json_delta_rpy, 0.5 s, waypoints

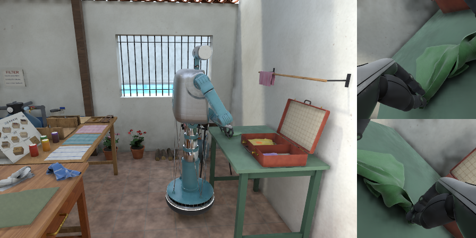R 329 -55 29, 17 0 -98, 98 0 17, 0, tips 10 43 124, 21 40 122, 4 56 127. L 329 125 28, 17 0 -99, -99 0 -17, 0, tips 14 -37 125, 20 -52 126, 2 -50 126. Base. Camera -273 -1755 682, 9 96 -27, 100 -9 0

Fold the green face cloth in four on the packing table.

{"right": {"position": {"x": -2.0, "y": 0.2, "z": 2.0}, "rotation": {"roll": 0.5, "pitch": -0.1, "yaw": 0.0}, "grip": 0.08, "thumb": {"thumb_x": 5.1, "thumb_y": -10.3, "thumb_z": 0.4}, "index": {"index_x": 1.1, "index_y": 20.0, "index_z": 3.7}, "middle": {"middle_x": -0.1, "middle_y": 8.8, "middle_z": -1.5}}, "left": {"position": {"x": -2.0, "y": 0.2, "z": 2.0}, "rotation": {"roll": -0.4, "pitch": -0.4, "yaw": 0.1}, "grip": 0.09, "thumb": {"thumb_x": 1.6, "thumb_y": 5.4, "thumb_z": -2.0}, "index": {"index_x": 0.7, "index_y": -11.7, "index_z": -0.5}, "middle": {"middle_x": 1.1, "middle_y": -13.4, "middle_z": -0.5}}, "base": {"forward": 0.0, "left": 0.2, "turn_left": 0.0}}
